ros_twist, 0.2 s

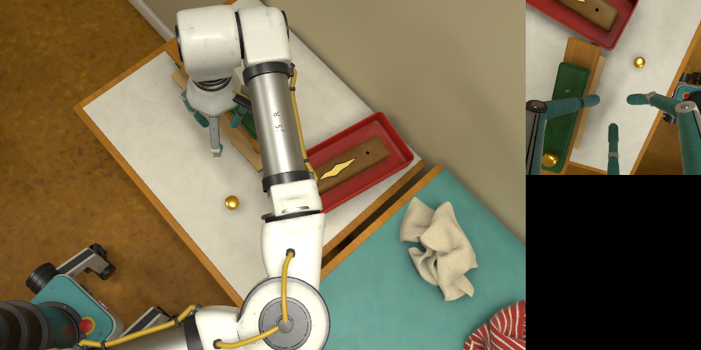R 570 -130 170, 1 0 -100, -94 35 -1, 46, tips 0 -29 199, 25 15 199, -26 15 199. Camera 314 -411 1018, 27 18 -94, 64 -76 3

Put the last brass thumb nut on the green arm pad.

twist: {linear: {x: -0.109, y: -0.146, z: -0.145}, angular: {x: 0.00, y: 0.00, z: 1.86}}
gripper: {position: 0.046}
thumb: {thumb_x: 0.000, thumb_y: 0.000, thumb_z: 0.000}
index: {index_x: 0.000, index_y: 0.000, index_z: 0.000}
middle: {middle_x: 0.000, middle_y: 0.000, middle_z: 0.000}
